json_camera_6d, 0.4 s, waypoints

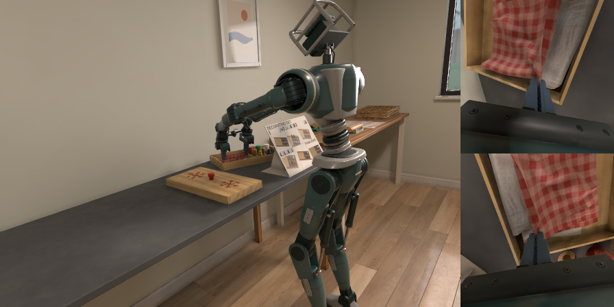R 99 -2 1874, -2 95 33, -41 -30 86, 3. L -39 26 1815, 4 83 56, 41 50 -77, 3. Base. Camera 1336, -8 -97 -25
{"right": {"position": [0.099, -0.002, 1.874], "rotation": [-0.910, 0.119, -0.397, -0.414, -0.304, 0.858], "gripper": 0.003}, "left": {"position": [-0.039, 0.026, 1.815], "rotation": [0.911, -0.263, 0.316, 0.409, 0.496, -0.766], "gripper": 0.003}, "base": [0.000, 0.000, 0.000]}

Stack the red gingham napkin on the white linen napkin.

{"right": {"position": [0.104, 0.014, 1.869], "rotation": [-0.912, 0.117, -0.394, -0.410, -0.238, 0.880], "gripper": 0.000}, "left": {"position": [-0.034, 0.042, 1.810], "rotation": [0.907, -0.268, 0.324, 0.413, 0.421, -0.808], "gripper": 0.000}, "base": [0.000, 0.000, 0.000]}
